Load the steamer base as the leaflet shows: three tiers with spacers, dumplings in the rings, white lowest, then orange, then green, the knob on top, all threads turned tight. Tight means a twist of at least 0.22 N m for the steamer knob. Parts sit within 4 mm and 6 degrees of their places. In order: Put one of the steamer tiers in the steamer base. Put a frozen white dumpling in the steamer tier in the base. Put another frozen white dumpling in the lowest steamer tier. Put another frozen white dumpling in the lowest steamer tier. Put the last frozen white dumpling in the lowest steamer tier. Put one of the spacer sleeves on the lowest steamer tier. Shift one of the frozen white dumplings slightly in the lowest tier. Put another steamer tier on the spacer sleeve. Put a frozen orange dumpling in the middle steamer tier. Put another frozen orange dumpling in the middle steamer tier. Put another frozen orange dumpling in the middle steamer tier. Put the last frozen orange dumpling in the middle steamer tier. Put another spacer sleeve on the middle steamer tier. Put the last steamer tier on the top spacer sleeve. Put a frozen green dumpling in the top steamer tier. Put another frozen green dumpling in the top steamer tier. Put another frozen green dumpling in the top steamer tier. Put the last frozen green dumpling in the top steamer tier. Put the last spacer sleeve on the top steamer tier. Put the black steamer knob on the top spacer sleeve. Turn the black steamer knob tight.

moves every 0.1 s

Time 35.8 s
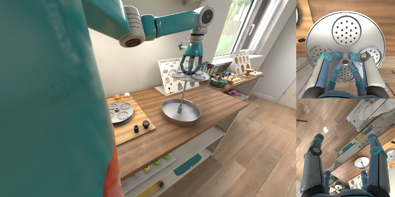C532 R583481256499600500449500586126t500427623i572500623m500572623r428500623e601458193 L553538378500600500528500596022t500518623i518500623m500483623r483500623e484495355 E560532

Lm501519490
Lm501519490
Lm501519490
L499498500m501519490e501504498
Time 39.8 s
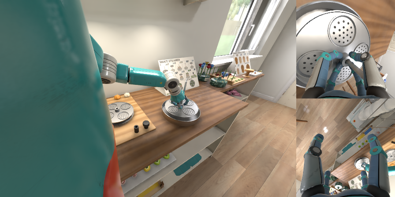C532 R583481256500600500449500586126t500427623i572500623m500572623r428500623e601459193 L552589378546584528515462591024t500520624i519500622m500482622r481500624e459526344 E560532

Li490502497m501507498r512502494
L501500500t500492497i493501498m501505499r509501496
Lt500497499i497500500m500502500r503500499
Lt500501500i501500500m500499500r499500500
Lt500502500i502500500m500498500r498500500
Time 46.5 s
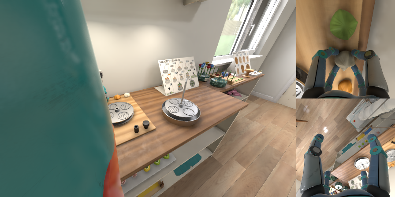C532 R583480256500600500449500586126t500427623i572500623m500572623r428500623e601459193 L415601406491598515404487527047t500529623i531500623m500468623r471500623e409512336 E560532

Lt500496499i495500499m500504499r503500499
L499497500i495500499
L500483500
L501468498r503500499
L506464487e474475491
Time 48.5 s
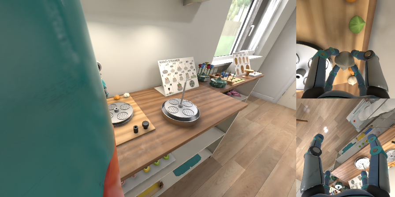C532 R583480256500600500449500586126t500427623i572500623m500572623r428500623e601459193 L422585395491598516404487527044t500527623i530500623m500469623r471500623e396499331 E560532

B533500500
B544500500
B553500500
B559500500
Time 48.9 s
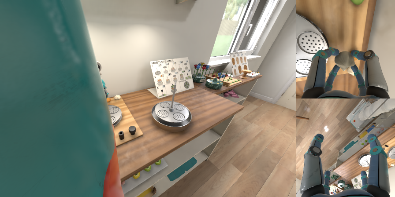C532 R583480256500600500449500586126t500427623i572500623m500572623r428500623e599459192 L421585395491598516404487527044t500527623i530500623m500469623r471500623e393499329 E560532

B560500500
B557500500
B548500500
B539500500
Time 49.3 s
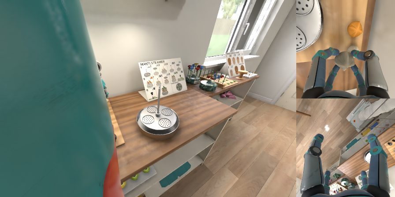C532 R583481256499600499449500586126t500427623i572500623m500572623r428500623e599458192 L421585395491598515405487527044t500527623i530500623m500469623r471500623e393499329 E560532

L497499498500500499500 B526500500
B512500500
hold
Li497499499m499503499
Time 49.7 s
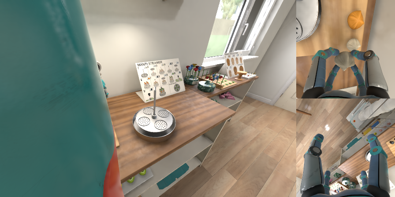C532 R583480256500600500449500586126t500427623i572500623m500572623r428500623e602459193 L421585395492598515404488527044t500527623i530500623m500469623r471500623e396499330 E560532

Li497499499m499503499
Li497499499m499503499
Li497499499m499502500
Li497499499m499502500
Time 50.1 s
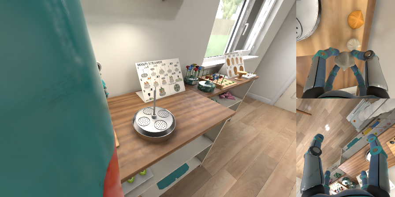C532 R583481256499600500449500586126t500427623i572500623m500572623r428500623e601459193 L421585395491598515404488527044t500527623i529500623m500469623r471500623e395499330 E560532

Li497499499m499502500
Li497499499m498503499
Li497499499m498503499
L501499500500501500500i498499499m498503499
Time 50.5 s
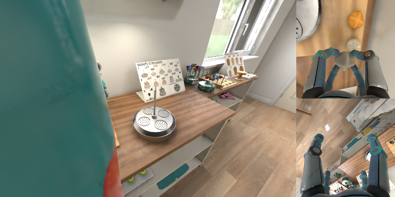C532 R583480256500600500449500586126t500427623i572500623m500572623r428500623e601459193 L421585395491598515404488527044t500527623i529500623m500470623r471500623e395499330 E560532

L506498499499506500500i498499500m498503500
L512497498498511501500i498499500m498503500
L517496497497515501500i497499500m499503500
L520496497497517501500i497499499m499503499
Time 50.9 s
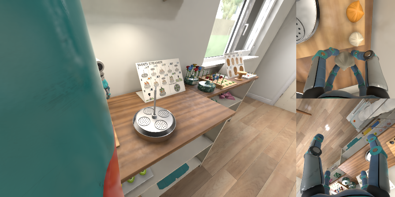C532 R583480256500600500449500586126t500427623i572500623m500572623r428500623e601459193 L427585394493599514411488544043t500527623i530500623m500470623r471500623e397498332 E560532

L520496497497518501500i497499499m498503499
L520496497497519501500i497499499m498503499
L520496496497518501500i497499499m498502499
L521496497497518501500i497499499m498502499
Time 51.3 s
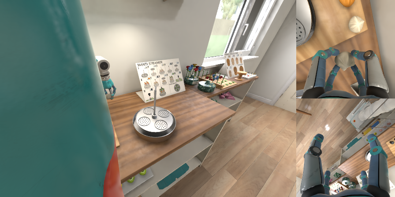C532 R583480256500600500449500586126t500427623i572500623m500572623r428500623e601459193 L436583393495599511427489567043t500527623i529500623m500470623r471500623e400497336 E560532

L521496497497519501500i497499499m498502499
L521496497497519500500i498499499m498503499
L521496496497518500500i498499500m498503500
L520496497498518500500i498499500m498503500
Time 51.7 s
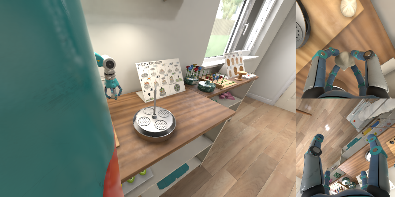C532 R583480256500600500449500586126t500427623i572500623m500572623r428500623e601459193 L446582392497600508448492585043t500527623i530500623m500470623r471500623e403497339 E560532

L520496497498519500500i498499500m498503500
L521496497498519500500i497499499m498503499
L521496497498518500500i497499499m498502499
L520496496497518500500i497499499m498502499
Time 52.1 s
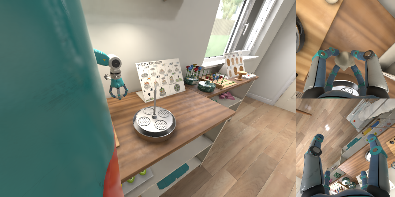C532 R583480256500600500449500586126t500427623i572500623m500572623r428500623e601459193 L455581391498600506474494596043t500527623i529500623m500470623r471500623e407497342 E560532

L520496496498519499500i497499499m498502499
L521496497498519499500i498499499m498503499
L521496497498519499500i498499499m498503499
L520496497498518499500i498499500m498503500
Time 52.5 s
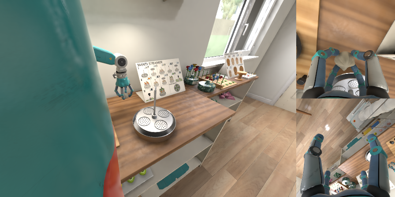C532 R583480256500600500449500586126t500427623i572500623m500572623r428500623e601458193 L464580389501600503502497600043t500527623i529500623m500470622r471500623e412498345 E560532

L520496496498518499500i497499500m498502500
L521496496499519499500i497499500m498502500
L521496496499519499500i497499499m498503499
L520496496498518499500i497499499m498503499
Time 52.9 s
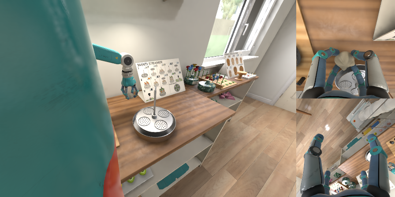C532 R583480256500600500449500586126t500427623i572500623m500572623r428500623e601459193 L473579388502600500530499595043t500527623i529500623m500470623r471500623e416499348 E560532

L520496496498518498500i497499499m498503499
L520496496499519498500i498499499m498502499
L520496496499519498500i498499499m498502499
L521496496499518498500i498499499m498502499
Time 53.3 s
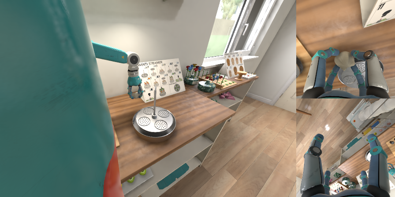C532 R583480256500600500449500586126t500427623i572500623m500572623r428500623e601459193 L483578386505600497556500583043t500526623i529500623m500470622r471500623e422501350 E560532

L521496496499518498500i497499500m498503500
L520496496499518498500i497499500m498503500
L520496496499518498500i497499500m498503500
L520496496500519498500i497499499m498503499
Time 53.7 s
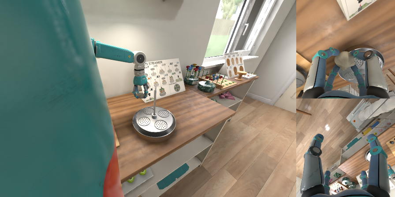C532 R583480256500600500449500586126t500427623i572500623m500572623r428500623e601458193 L492577385506600494576499565043t500527623i529500623m500470623r471500623e428503352 E560532

L520496496500519497500i497499499m498503499
L521496496500519497500i497499499m498503499
L520496496499518497500i498499499m498502499
L520497495499518497500i498499499m498502499
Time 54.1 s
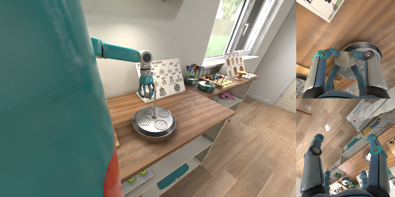C532 R583480256500600500449500586126t500427623i572500623m500572623r428500623e601458193 L501576383509599491591495541043t500527623i529500623m500470623r471500623e434505353 E560532

L520497494500518497500i498499499m498502499
L520498493500518497500i497499499m498503500
L520498493500518497500i497499499m498503500e515508500
L521498491500518497500i498499500m498503500
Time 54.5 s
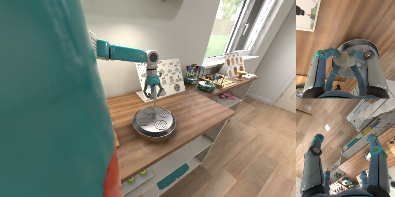C532 R583480256500600500449500586126t500427623i572500623m500572623r428500623e601458193 L510575380510599489599491514043t500526623i529500623m500470623r471500623e440507354 E560532

L527498486500517497500i498499500m498503500
L532498480501514497500i498499499m498503499
L527498470501508498500i497499499m498503499
L519496462500503499500i497499499m498502499
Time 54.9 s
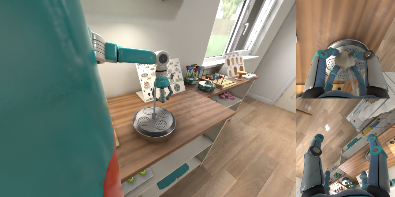C532 R583480256499600500449500586126t500427623i572500623m500572623r428500623e601458193 L522575370511599488599488497043t500526623i530500623m500470623r471500623e448510354 E560532

L508496465i497499499m498502499
L501497474i497499499m498502499
L498498485i497499499m498503499
L498498494i498499500m498503500
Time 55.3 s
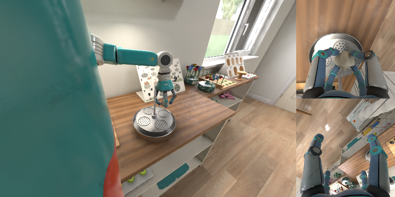C532 R583480256500600500449500586126t500427623i572500623m500572623r428500623e601458193 L524574360512599487599488497043t500526623i529500623m500470622r471500623e447511353 E560532

L499498498i498499500m498503500
Li498499500m498502500
Li497499499m498503499
Li497499499m498503499
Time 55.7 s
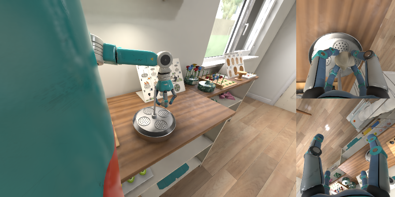C532 R583480256500600500449500586126t500427623i572500623m500572623r428500623e601458193 L523574360512599487599488497043t500526623i530500623m500470623r471500623e447511353 E560532

Li497499499m498503499
Li497499499m498502499
Li498499499m498502499
Li498499499m498502499
Li498499500m498503500
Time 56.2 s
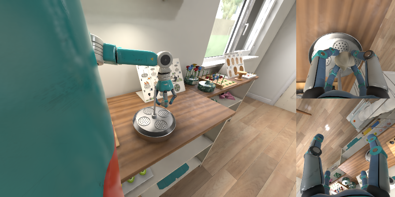C532 R583480256500600500449500586126t500427623i572500623m500572623r428500623e601458193 L524574360512599487599488497043t500526623i529500623m500470622r471500623e447511353 E560532

Li498499500m498503500
L499501500i497499500m498503500
L499510500i497499499m498503499
L498520500i497499499m498502499
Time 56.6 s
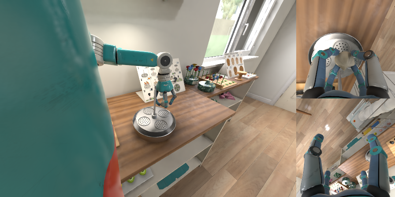C532 R583480256500600500449500586126t500427623i572500623m500572623r428500623e601458193 L523576360512599487599488497043t500526623i530500623m500470623r471500623e447512353 E560532

L498525501i497499499m498502499
L498525501i498499499m498502499
L499520500i498499499m498503499
L499514500i498499500m498503500
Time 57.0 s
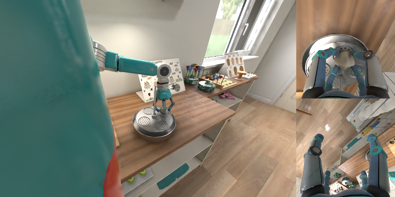C532 R583480256500600500449500586126t500427623i572500623m500572623r428500623e601458193 L523587360512598487599488497043t500526623i529500623m500470622r471500623e449516350 E560532

L499507499i498499500m498503500
Li497499500m498503500
Li497499499m498502499
Li497499499m498502499
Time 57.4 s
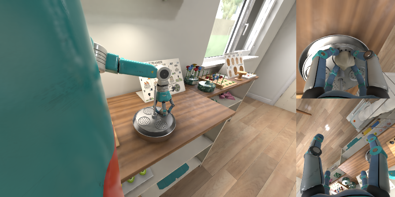C532 R583480256500600500449500586126t500427623i572500623m500572623r428500623e601458193 L523589360512599487599488497043t500526623i530500623m500470623r471500623e449517350 E560532

Lt500498499i498499499m499501499
Lt500499500i499500500m500501500r501500500
Lt500501500i501500500m500499500r499500500
Lt500502500i503500500m500498500r498500500
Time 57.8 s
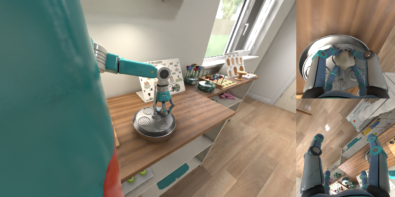C532 R583480256500600500449500586126t500427623i572500623m500572623r428500623e601458193 L523589360512599487599488497044t500527623i530500623m500470622r471500623e449517350 E560532

Lt500504500i504500500m500496501r496500500
Lt500505500i505500500m500495501r495500500
Lt500509500i509500500m500490501r494500500
Lt500507500m500489501r495500500
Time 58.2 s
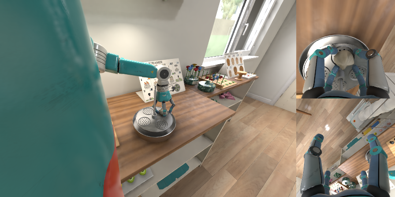C532 R583480256500600500449500586126t500427623i572500623m500572623r428500623e601458193 L523589360512599487599488497055t500534623i536500623m500466623r466500623e449517350 E560532

Li503500500m500488500
Lm500490500
L499497500
L499484500m500494501
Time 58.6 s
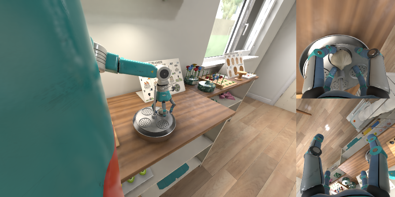C532 R583480256500600500449500586126t500427623i572500623m500572623r428500623e601458193 L523588360511599487599488497068t500537623i538500623m500456623r463500623e449517350 E560532

L500470503m500503500e495490505
L501469516m500507500
L499476531
L487486539m500505500
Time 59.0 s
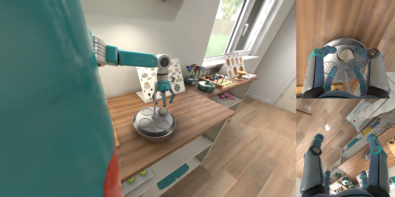C532 R583481256500600500449500586126t500427623i572500623m500572623r428500623e601459193 L522577370512598487599488497063t500537623i538500623m500461623r463500623e449512353 E560532

L473495537
L462498529
L459498521
L465499515
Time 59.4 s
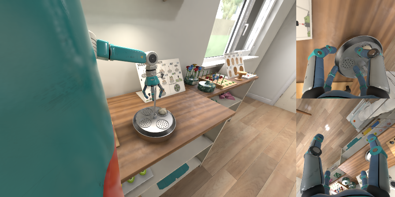C532 R583481256500600500449500586126t500427623i572500623m500572623r428500623e602459193 L507577382512598487599488497061t500537623i538500623m500463623r463500623e440507354 E560532

L475499510
L487499505
hold
hold
hold
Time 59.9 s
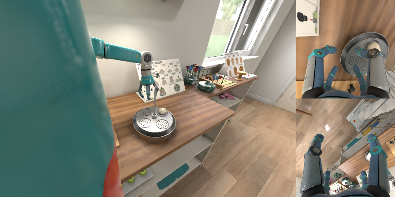C532 R583481256499600500449500586126t500427623i572500623m500572623r428500623e601459193 L502577383512598487599488497061t500537623i538500623m500463623r463500623e436505354 E560532

Le500510496
L500498499e501522490
Le503529486
Le506530484
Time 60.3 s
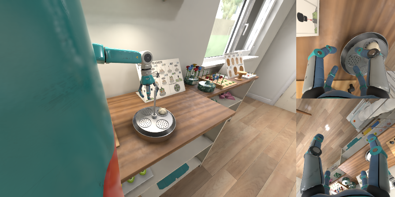C532 R583480256500600500449500586126t500427623i572500623m500572623r428500623e601459193 L502576383512598487599488497061t500537623i538500623m500463623r463500623e436512350 E560532

Le508530483
L500499500e512529482
L500499500e515528482
Le517526482
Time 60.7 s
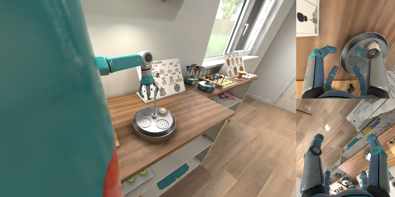C532 R583481256500600500449500586126t500427623i572500623m500572623r428500623e601459193 L502577383512598487599488497061t500537623i538500623m500463623r463500623e441525343 E560532

Le519524481
L500498500e522521482
Le524519482
Le525517482
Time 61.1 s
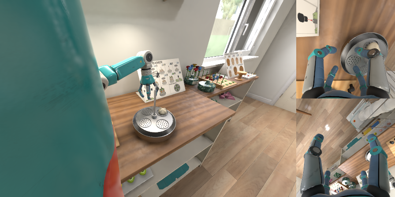C532 R583480256500600500449500586126t500427623i572500623m500572623r428500623e601459193 L502577383512598487599487497061t500537623i538500623m500463623r463500623e450534335 E560532

Le519511487
hold
hold
hold
